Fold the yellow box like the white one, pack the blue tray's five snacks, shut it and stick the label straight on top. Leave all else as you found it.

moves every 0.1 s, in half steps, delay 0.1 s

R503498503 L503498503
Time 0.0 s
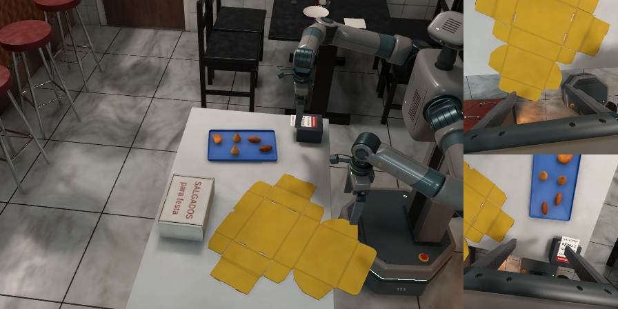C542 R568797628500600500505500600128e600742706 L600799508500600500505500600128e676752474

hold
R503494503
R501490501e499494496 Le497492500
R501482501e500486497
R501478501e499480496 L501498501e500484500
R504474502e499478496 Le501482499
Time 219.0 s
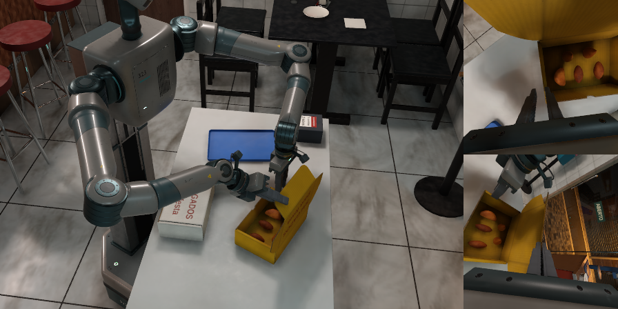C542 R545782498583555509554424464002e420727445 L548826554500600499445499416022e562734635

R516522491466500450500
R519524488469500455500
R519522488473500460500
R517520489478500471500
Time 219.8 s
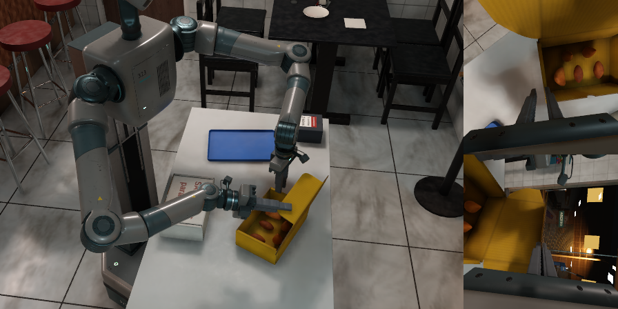C542 R549786495598520500520403487002e411758451 L548826554500600499445499416022e562734635

R490490507518502527500
R481482512528502545500
R476478515534502553500e543352467
R474480516535502555500e540350476
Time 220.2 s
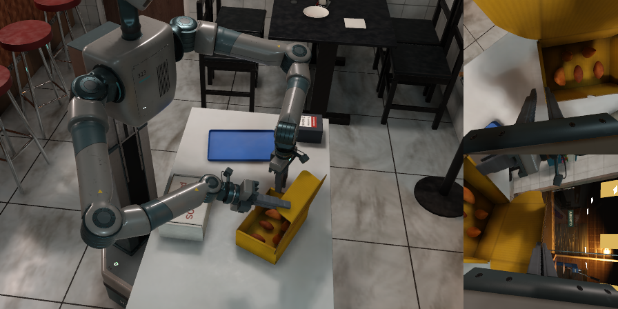C542 R546784497591541504541412474002e416741446 L548826554500600499445499416022e562734635

R474482516534502550500e537360487
R480486514526502539500
R488492508516502523500
hold
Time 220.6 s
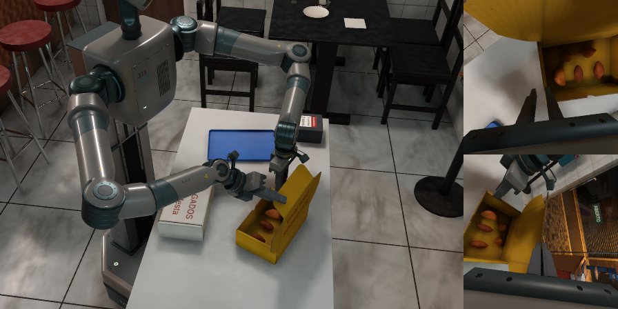C542 R542781499578561513561431461002e421720445 L548826554500600499445499416022e562734635

hold
R500500500
hold
R500500500500500500528
hold
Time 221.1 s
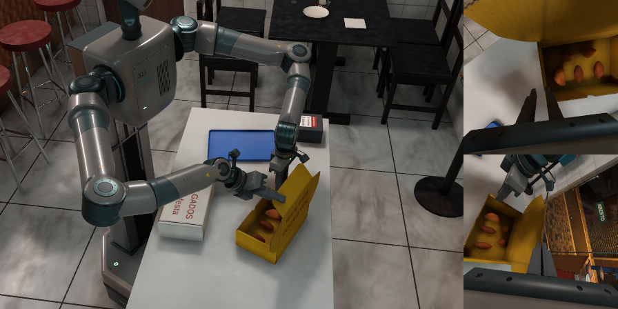C542 R542781499577562513561432460013e421720445 L548826554500600499445499416022e562734635

hold
hold
R487488498501502507500 L498510507
R465470495504504518500 L498496507
R444454481506506533500 L497480506
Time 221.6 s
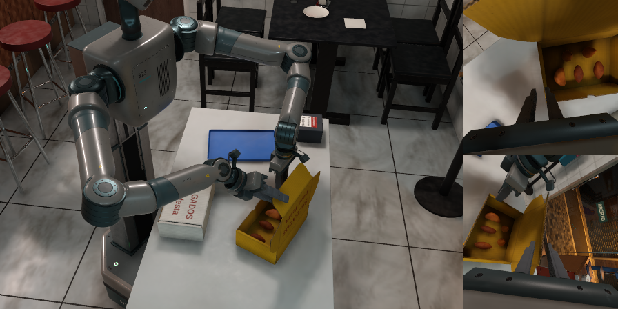C542 R542781499577562513562432460030e421720444 L548826554500600499445499416022e562734635

R430450464509506544500e480392499 L497464506
R425456447511508553525e479414501 L498452504500502500533
R432474419513508557500e489448503 L503452511497518500500
R446498394514508561500e511474506 L512454519493538498500
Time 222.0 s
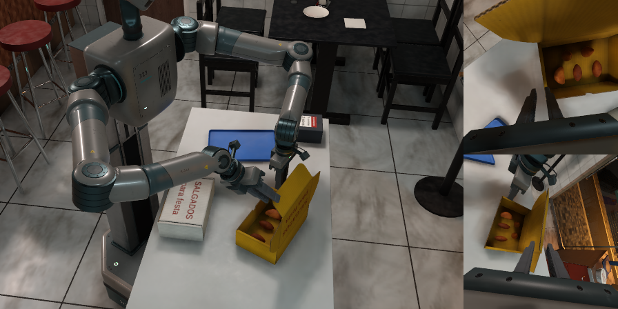C542 R532774493562577513573449454047e417704444 L548821554500600500445500416022e562731636

R472536389515508563500e552500514 L522450529489562497500
R497570404514508561500e590520525 L530442535486576497500
R516590435511506553500e612536534 L539438535484586498500
R524588461507504540500e612544537 L547438530484590498500
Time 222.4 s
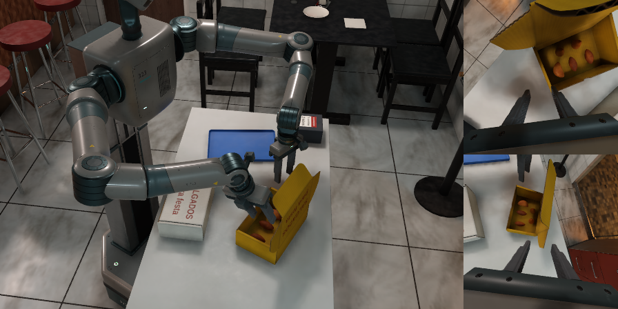C542 R526780474528594519584486447055e427703447 L551811559500600493419496442055e564724648

R519562482504504524500e580534529 L553438521483590497500
L556440516483590497500
L556442504483590497500
R497500500 L557448493485590495500e500484511
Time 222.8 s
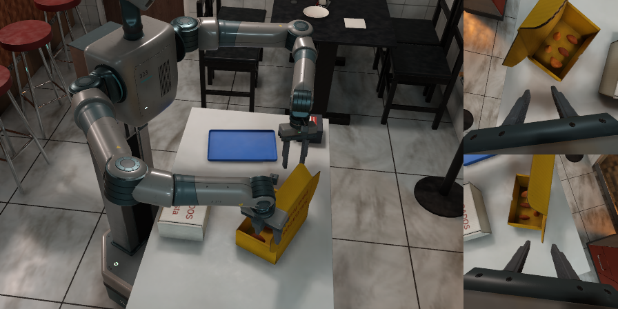C542 R529790470514597522584500445055e435707450 L561801563495599484401494492055e563719658

L569450465485584495500
R500500500500500500500 L581454440486574497500
L579462426489560497500
L566470427492548497500
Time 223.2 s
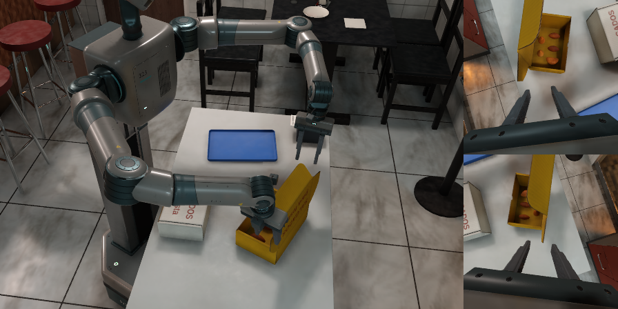C542 R529790470514597521584500445055e436707450 L571794558489597480406497535055e564718655

L538482450494530497500
hold
L503496494497504497500
hold
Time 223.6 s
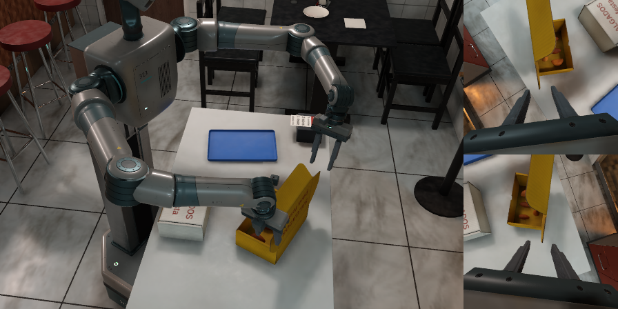C542 R529790470514597522584500445055e436707450 L580790548485597479416499555055e564718644

hold
hold
hold
hold
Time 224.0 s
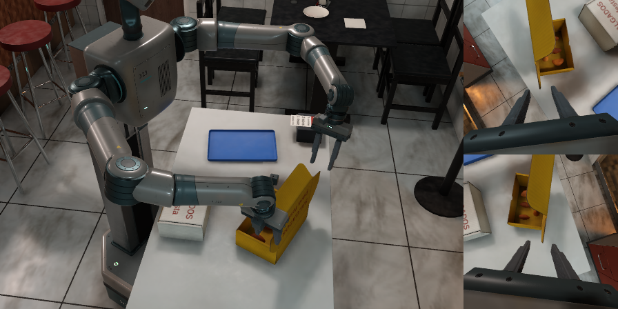C542 R529790470514597522584500445055e436707450 L581790548486597478416500555055e564718644

R497500500 L497498500
hold
hold
R505510506500500500494 L495512494501500501494
R511524512501498501500 L492524488
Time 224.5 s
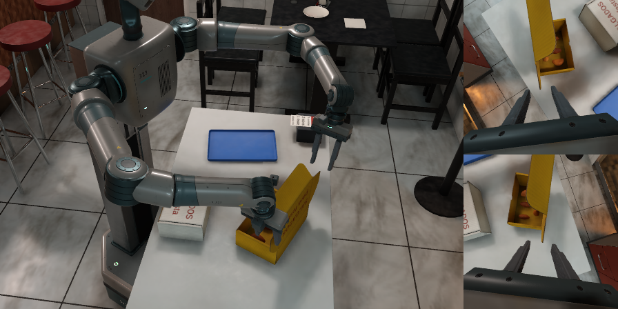C542 R529790470514597522584500445055e436707450 L581790548486597478416500555055e564718644

R516540520501498504496 L489540480503500503493e497520462
R518548522 L489546477503498503500e495522463
R519548523501500504500 L488548478e495524463
R516540517503500503494 L489540483503498503494
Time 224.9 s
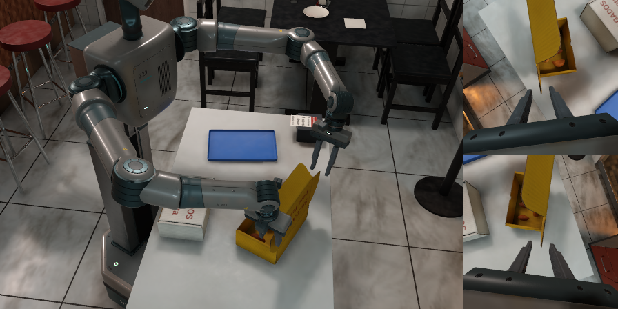C542 R532796472512597523584502446045e440710452 L579796545484597479416498555044e564721640

R510524513 L493524490
R504508507500500500494 L496510496500500500494
hold
R497498503499500499494 L496498501500500500494
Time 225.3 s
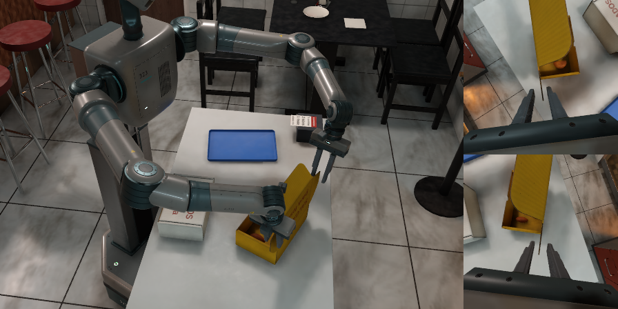C542 R534801474511597524584504446033e444714454 L578801542483597480416496554032e563724637

hold
R497498500500500500494 L499498501500500500493
hold
R499498501500500500494 L499498501500500500494
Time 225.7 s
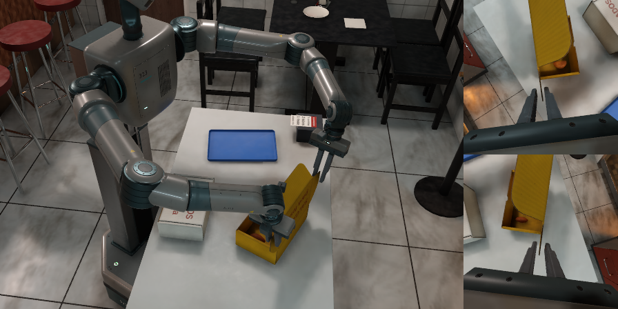C542 R534801474511597523584503446021e444714454 L578801542483597481416496554019e563724636

hold
R497498503500500500495 L496496501500500500495
hold
R497498500500500500497 L499498501499500499497
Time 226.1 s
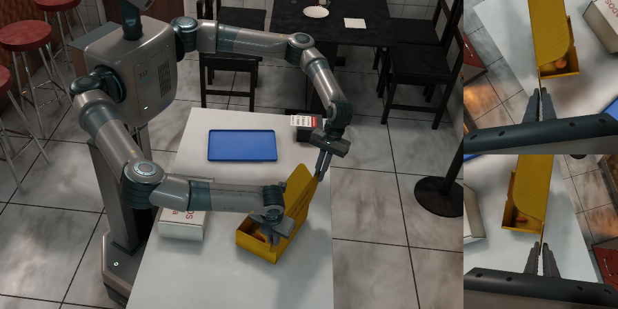C542 R534801475511597523584503446010e444714454 L578801542483597481416496554007e563724636

R499498501 L499498501
R499498501500500500497 L499498501500500500497
hold
R497498503500502500500 L497498503500496500500
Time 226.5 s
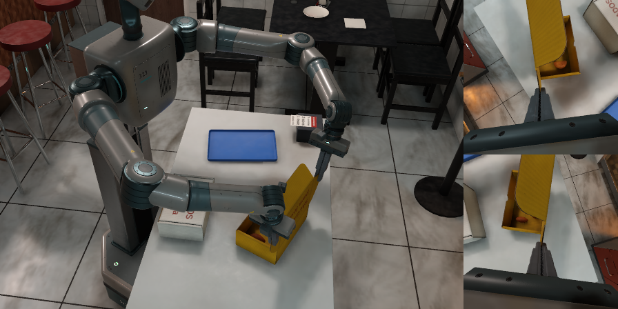C542 R534801474511597524584504446002e444714454 L578801542483597480416497554002e563724636

R491500508499520499500 L490502507499480499504
R483502514499540499500 L480504511500460497500
R477504522497562497504e472474485 L470504512500438497500
R474504528499576499500 L463504513500424497500
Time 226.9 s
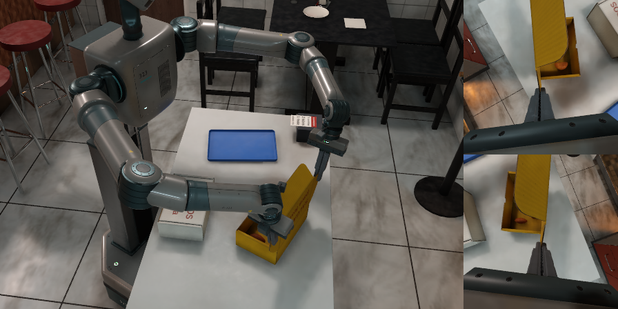C542 R533801475515597521576502435002e440712452 L577801543487597478409498542002e564723641

R476504533499586499500 L459504509500416497500e502488526
R479504536499588501500 L457504504500412500500e501488513
R483504538499588499500 L458506499499412499500e500504500
R486506541499584499500e515492508 L458506496499414499500e497540491
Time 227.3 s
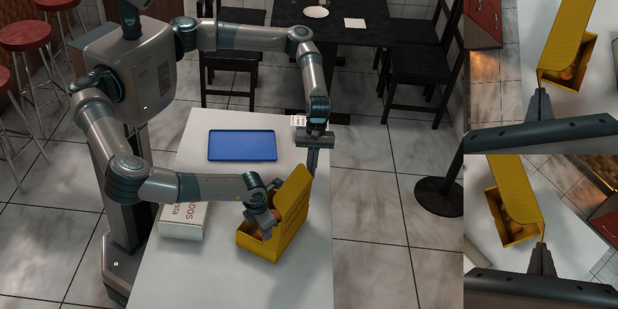C542 R529801481524597509536500407002e437704451 L570801545502597474400500494002e564721646

R490506542499584496500e515530505 L458506493497416497500e494562479
R495506544500588497500e525546509 L458506487496414498500e493554463
R499506542502590496500 L461506482496412498500e493534446
R505506540502586496500 L464506479496414498500
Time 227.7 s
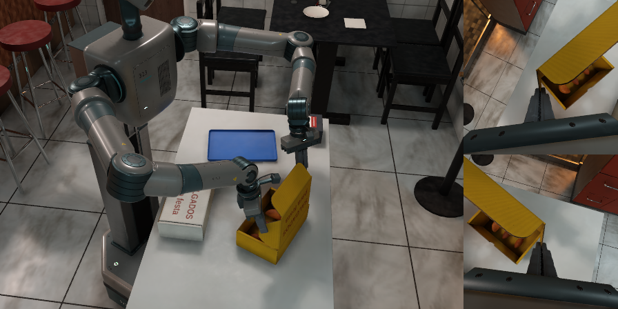C542 R528802488528596494485498401002e440708452 L564802543517596477416502446002e563728642

R506506536500576494500 L469506479494422500500
R503506530500564492500 L474506484492436497500
R498510524496546487500 L475510491490454493500
R484518521488524478500 L474518505484478480500
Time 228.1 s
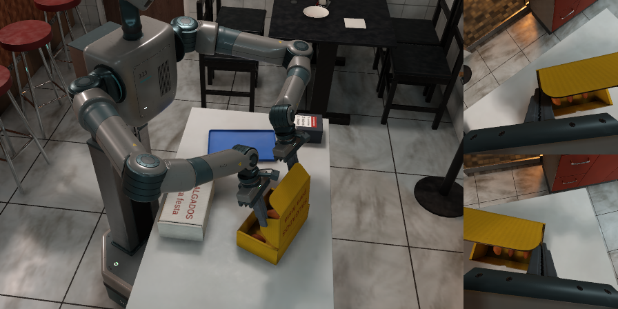C542 R529802493528594481444500417002e447710456 L559802540528594482448500415002e562732633

R471526519478506468500 L470526518478494468500
R464534520474498461500 L465534524476502460500
R464538520473496460500 L465538524474502458500e488562519
R467542520473498460500 L468542522474500458500e483570511
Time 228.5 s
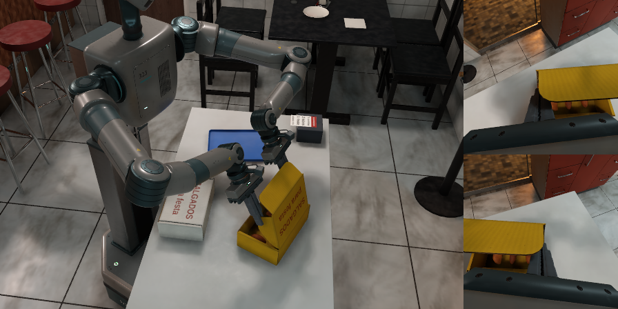C542 R525807497544584469440502420002e446719456 L554807542546584472452498412002e560741636

R470544518474500461500 L471546519474500461500e479576506
R474548516477500464500e508594520 L473548518474500464500e474580505
R478548515480500467500e508590523 L476550515477500467500
R481548512482500473500 L480548514481500471500
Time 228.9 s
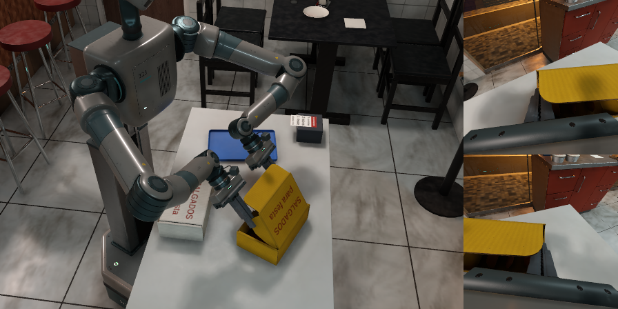C542 R520813499561567459442504419002e447732457 L550813545563568461451496413002e558750637

R484544509487500477500 L484546509485500478500
R490538507491500484500 L488540508489502486500
R493528504493500490500e488550511 L491532505493502490500
R494518503
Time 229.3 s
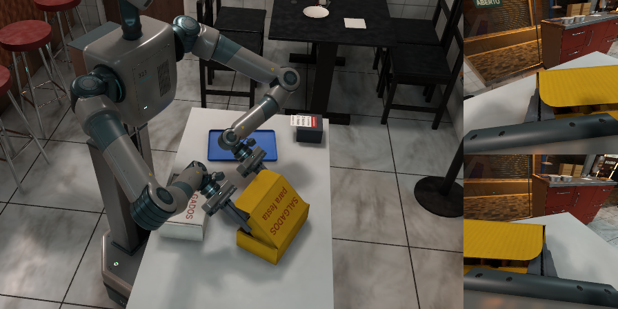C542 R518820501572552453443506418003e447746461 L547820546573552454450494414002e553762637

hold
hold
hold
R497502500503500503526 L497504503501500504490
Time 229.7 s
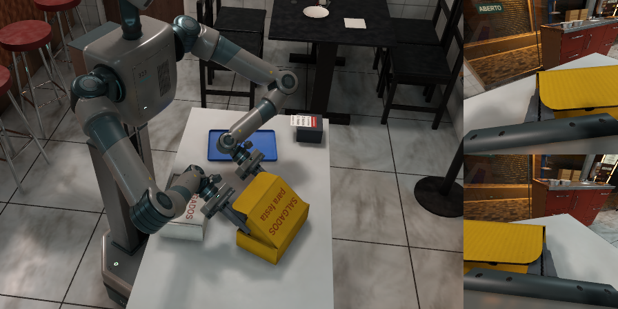C542 R518822501573549452443506418002e446750462 L547822547574548453449495414002e552764638

hold
hold
R500498500
R496494504
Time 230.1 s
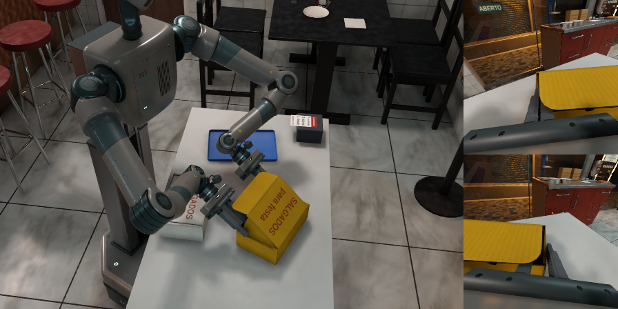C542 R517823501573550453443506418028e445750462 L547822547574548453449494414002e552764638

R480484514
R464474523
R452468531e484518498
R448468521e471524492
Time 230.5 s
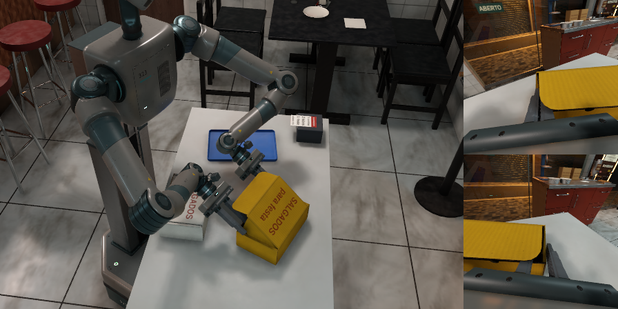C542 R515821503573550453443506418028e445750462 L547822547574548453449494414002e552764638

R444470484
R443470452497494506500e408482444 L499504501
R458458444495472521500e393422422
R476446460495450538503e396370419
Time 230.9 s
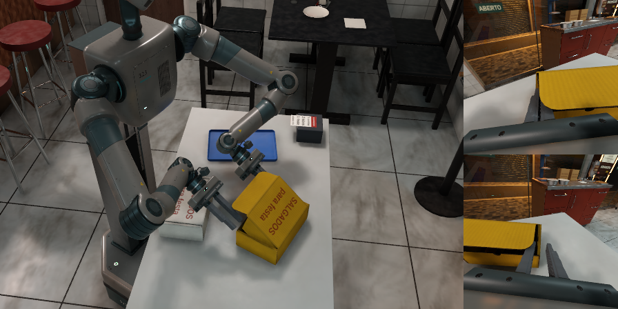C542 R505815501572551454444505417028e431749454 L547822547574548453449494414002e552764638

R498432486493432551500e404346428
R510430507493426556521e422350447
R518432522494424555500e458348471 Le500498500
R522438526496426554520e503332494
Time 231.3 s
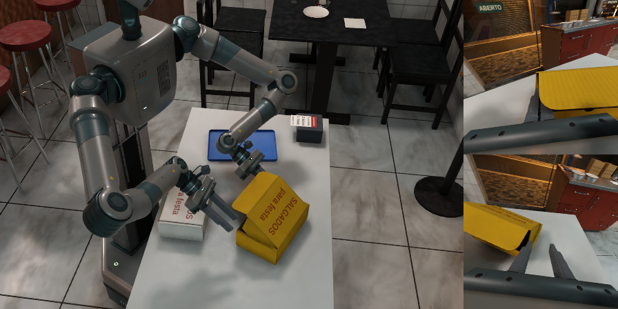C542 R504805498567571478481489403052e418723444 L547822547574548453449494414002e552764638

R525444529496430551500e542326518
R527452535494436549500e571336537
R530460540494440549507e589356553
R541468552493440548500e606400562
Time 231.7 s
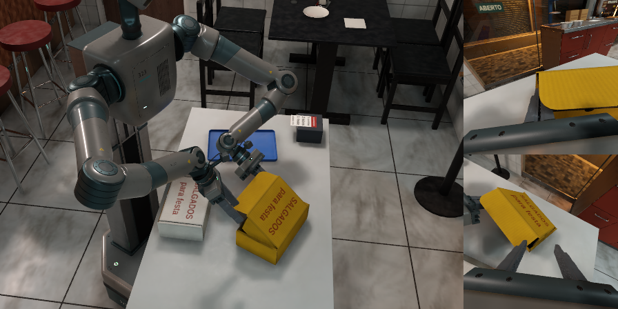C542 R508797501551586498520486403073e423701446 L547822547574548453449494414002e551764638

R549476564494438549500e622440571
R557484581494434549500e637494575
R565488595494428555500e663526597
R564502602494428555500e667550609
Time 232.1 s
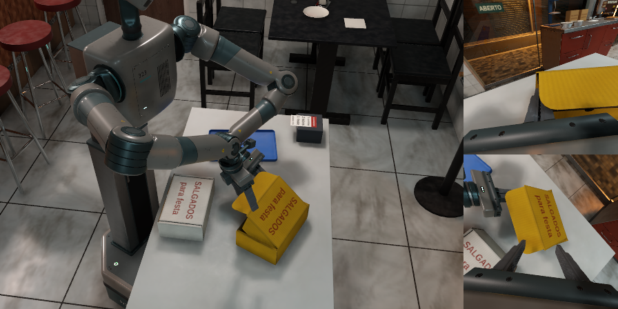C542 R516792511523597507556493418080e442688457 L547822547574548453449494414002e552764638

R553528588497438547500e647556609
R534548562498458532500
R515554527498478516500
R501546510494492500500
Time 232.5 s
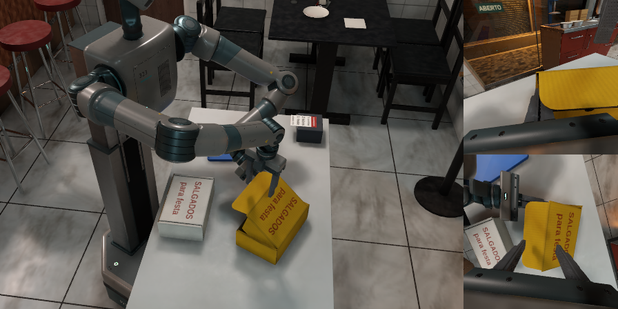C542 R526796526491599508582512444080e467696475 L547822547574548453449494414002e552764638

R491540503489498483500
R487532504485500476500 L497504500504500504526
R489518505489500480500
L499502501503500503500
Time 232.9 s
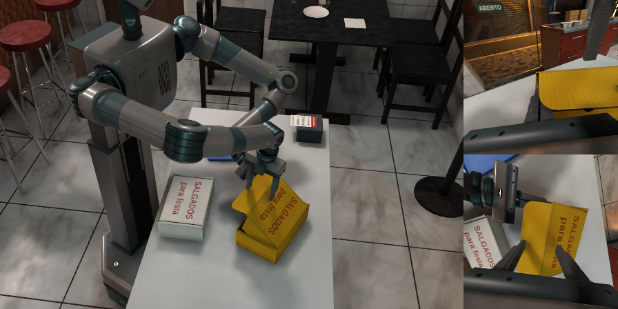C542 R526803527495600502584505447080e470698477 L547822547574548453449494414009e552764638

L500498500
L493494504
L477484513e500496497
L461474523e500500497
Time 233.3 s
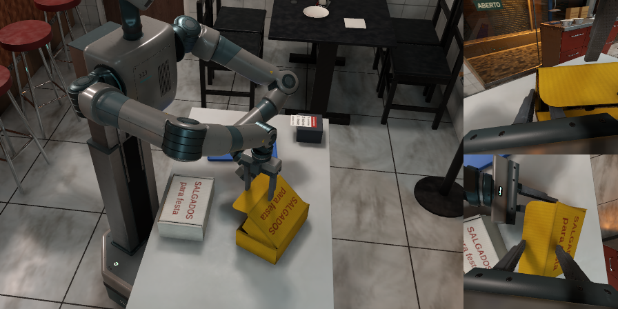C542 R525804528500600500585500447080e470697477 L547822547573550453449494414028e552764638

L451466530e499502496
L461466537e501502510
L493472556e510486543
L531478565500502506500e524456587
